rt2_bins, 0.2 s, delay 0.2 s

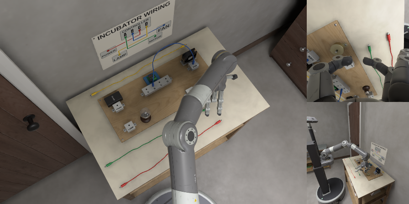R 507 -505 98, -3 10 -100, -84 53 7, 27, tips 0 -26 158, 30 120 161, 0 24 160, -30 122 159. Base. Camera 225 46 1453, 28 -20 -94, -60 -80 0

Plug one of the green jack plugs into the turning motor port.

0 120 134 127 110 139 148 211 128 128 128 128 128 128 128 128 128 128 128 128 128 128 128
